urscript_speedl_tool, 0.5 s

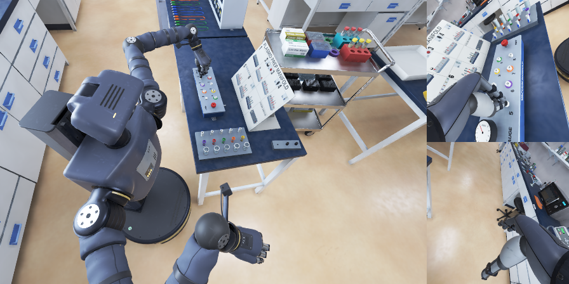R 144 628 37, 0 100 0, 98 0 -18, 96, tips 15 -12 123, 21 106 124, 4 106 125, -13 107 122, -28 104 102. L 0 775 921, 1 100 1, -69 0 72, 0, tips 15 -41 124, 24 -50 126, 6 -48 124, -10 -40 61, -21 -40 55. Base. Camera 1663, 8 86 51, 100 -9 0

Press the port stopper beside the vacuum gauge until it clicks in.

speedl(in_tool([0.000, 0.000, 0.000, 0.00, 0.00, 0.00]), a=5) # right
rq_move(0) # right
set_thumb([0.000, 0.000, 0.000]) # right
set_index([0.000, 0.000, 0.000]) # right
set_middle([0.000, 0.000, 0.000]) # right
set_ring([0.000, 0.000, 0.000]) # right
set_little([0.000, 0.000, 0.000]) # right
speedl(in_tool([0.003, 0.008, 0.027, 0.00, 0.00, 0.00]), a=5) # left
rq_move(255) # left
set_thumb([0.009, -0.062, -0.034]) # left
set_index([-0.009, 0.030, -0.016]) # left
set_middle([-0.004, 0.027, -0.017]) # left
set_ring([-0.001, -0.003, -0.006]) # left
set_little([-0.001, -0.003, -0.005]) # left
set_base([0.000, 0.000, 0.000])
